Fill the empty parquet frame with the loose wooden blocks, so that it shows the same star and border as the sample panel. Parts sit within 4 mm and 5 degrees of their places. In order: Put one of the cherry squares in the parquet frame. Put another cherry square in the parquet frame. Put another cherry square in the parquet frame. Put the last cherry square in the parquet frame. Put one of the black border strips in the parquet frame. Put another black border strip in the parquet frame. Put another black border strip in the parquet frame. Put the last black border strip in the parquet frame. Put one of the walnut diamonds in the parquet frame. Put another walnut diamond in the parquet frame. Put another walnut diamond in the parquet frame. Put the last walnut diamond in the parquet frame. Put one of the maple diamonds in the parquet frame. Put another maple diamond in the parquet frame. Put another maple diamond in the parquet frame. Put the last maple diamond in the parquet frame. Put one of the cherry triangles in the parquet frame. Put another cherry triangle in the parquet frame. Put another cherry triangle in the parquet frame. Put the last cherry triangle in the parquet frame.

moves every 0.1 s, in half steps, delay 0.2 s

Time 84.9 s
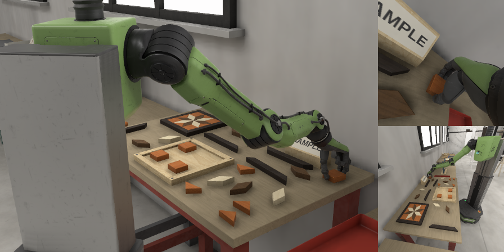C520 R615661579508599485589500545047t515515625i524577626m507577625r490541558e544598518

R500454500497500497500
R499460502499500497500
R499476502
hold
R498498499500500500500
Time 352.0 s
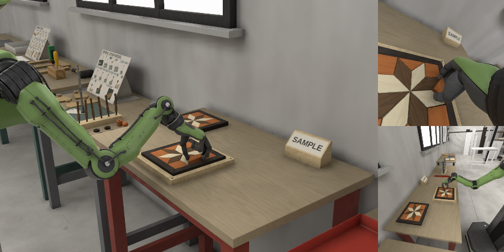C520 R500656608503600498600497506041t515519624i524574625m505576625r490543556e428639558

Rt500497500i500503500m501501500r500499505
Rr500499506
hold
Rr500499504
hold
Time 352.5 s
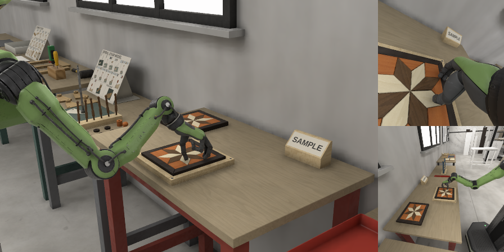C520 R500656608503600498600497506051t515514624i524580625m507580625r490541563e428639558

hold
R500494500
R502486500
R502478502
R500472502
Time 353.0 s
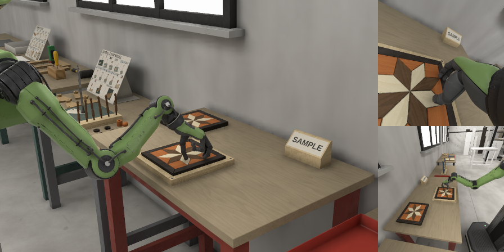C520 R500655608503600498600497505051t515514624i524580625m507579625r490540566e428638558

R500468500498500500500
R500468498t500496500i500504500m500504500
R500466500t500488500i500512500m500513500
R498462500498500498500t500480500i500520500m500520500
R498460500t501479499i500521499m500522500
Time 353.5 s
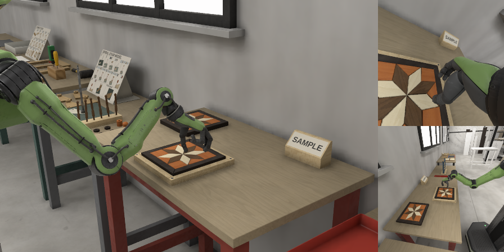C520 R500647608503600497600497505059t515510625i524584625m507584626r490540566e431636560

R500456500t500485498
R500454500
R500452500
R500448500498500500500i500501500
R500444500
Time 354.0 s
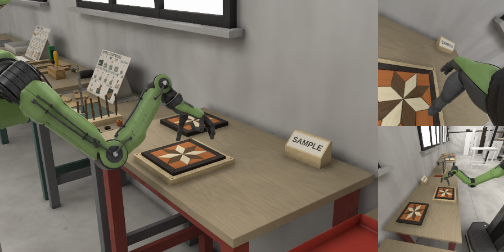C520 R500635608504600496600496505096t515488623i524605624m507606626r490540566e435631563

R500452500
R498464500
R498480500
hold
hold
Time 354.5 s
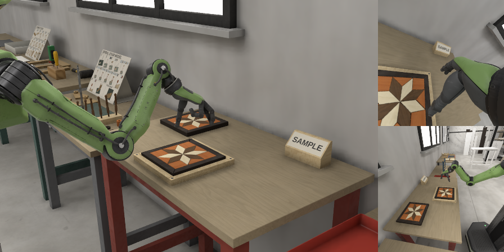C520 R500624608505600495600496505096t515488623i524606624m507606626r490540566e439626567

hold
hold
hold
hold
hold
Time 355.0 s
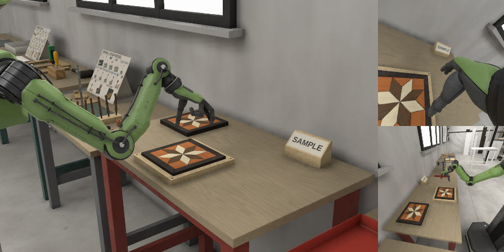C520 R500624608504600495600496505096t515488623i524606624m507606626r490540566e439626567

hold
hold
hold
hold
hold
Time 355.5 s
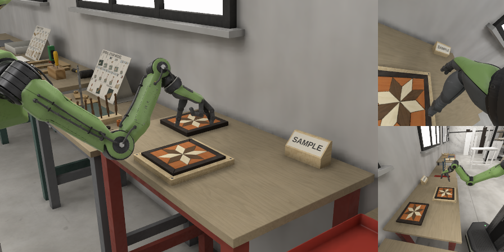C520 R500624608504600495600496505096t515488623i524606624m507606626r490540566e439626567

done
